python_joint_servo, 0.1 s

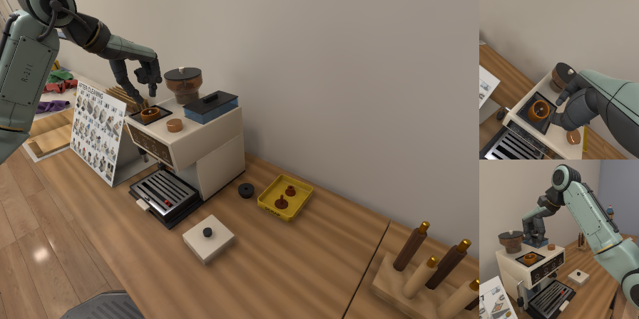R joints 20 -1 139 9 -98 -9, 491 -96 1076, 8 0 -100, 99 -12 8, 11, tips 20 36 149, 21 77 150, 8 54 80, -13 50 72. Torso joints 757. Camera 82 -630 1309, 68 42 -60, 49 -87 -6
arm.servo_j([0.357, -0.015, 2.434, 0.165, -1.708, -0.157])
arm.gripper.move(0.011)
arm.move_thumb(0.020, 0.036, 0.149)
arm.move_index(0.021, 0.077, 0.150)
arm.move_middle(0.008, 0.054, 0.080)
arm.move_ring(-0.013, 0.050, 0.072)
torso.move(0.757)

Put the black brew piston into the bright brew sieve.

arm.servo_j([0.522, 0.032, 2.459, 0.292, -1.815, -0.260])
arm.gripper.move(0.025)
arm.move_thumb(0.020, 0.025, 0.149)
arm.move_index(0.020, 0.088, 0.150)
arm.move_middle(0.008, 0.053, 0.086)
arm.move_ring(-0.013, 0.049, 0.078)
